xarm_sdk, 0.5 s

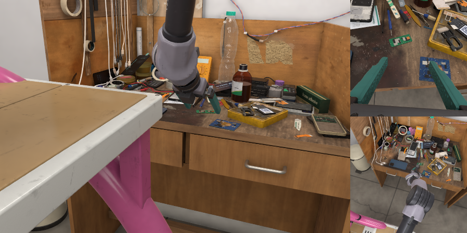R 238 718 807, 10 72 -69, 99 -14 0, 80. Camera 456 -130 1101, -31 88 -35, 94 34 1
arm.set_servo_cartesian([237.7, 717.6, 806.5, 179.9, -46.6, 82.2])
arm.set_gripper_position(850)

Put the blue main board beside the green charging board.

arm.set_servo_cartesian([303.6, 717.2, 790.9, 179.9, -46.4, 80.7])
